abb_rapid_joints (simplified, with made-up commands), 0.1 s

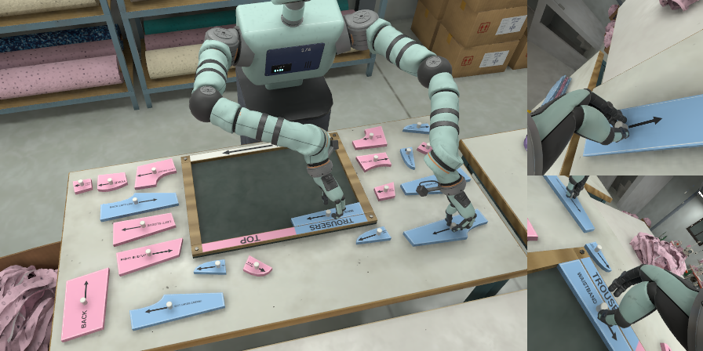R joints 107 43 -84 84 -131 68 -143, 659 -23 49, -1 0 -100, 95 31 -1, 32, tips 13 17 104, 20 61 105, 6 62 105. L joints 105 47 -97 52 -127 71 -128, 765 289 18, 0 1 -100, -83 -56 0, 6, tips 12 -27 105, 21 -45 106, 5 -46 106. Torso joints 125. Base. Camera 1296 -328 990, -64 12 -76, 20 98 -1
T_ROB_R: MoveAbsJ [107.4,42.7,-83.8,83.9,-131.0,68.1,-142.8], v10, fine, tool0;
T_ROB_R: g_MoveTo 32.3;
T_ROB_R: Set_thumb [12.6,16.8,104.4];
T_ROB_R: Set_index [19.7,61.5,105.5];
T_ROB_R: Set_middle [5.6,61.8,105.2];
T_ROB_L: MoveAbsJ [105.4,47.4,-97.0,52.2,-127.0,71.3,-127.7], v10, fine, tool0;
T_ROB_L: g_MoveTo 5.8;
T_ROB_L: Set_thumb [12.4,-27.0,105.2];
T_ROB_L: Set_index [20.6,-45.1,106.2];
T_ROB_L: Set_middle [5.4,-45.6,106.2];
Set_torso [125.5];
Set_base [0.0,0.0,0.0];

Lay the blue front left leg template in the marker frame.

T_ROB_R: MoveAbsJ [107.4,42.7,-83.8,83.9,-131.1,68.1,-142.8], v10, fine, tool0;
T_ROB_R: g_MoveTo 32.2;
T_ROB_R: Set_thumb [12.4,16.8,104.6];
T_ROB_R: Set_index [19.3,62.3,105.4];
T_ROB_R: Set_middle [5.5,61.8,105.7];
T_ROB_L: MoveAbsJ [105.5,47.6,-97.0,52.5,-127.1,71.5,-127.7], v20, fine, tool0;
T_ROB_L: g_MoveTo 0.0;
T_ROB_L: Set_thumb [13.5,-33.4,103.1];
T_ROB_L: Set_index [19.5,-42.8,104.4];
T_ROB_L: Set_middle [5.3,-44.3,104.1];
Set_base [-0.1,0.2,0.0];
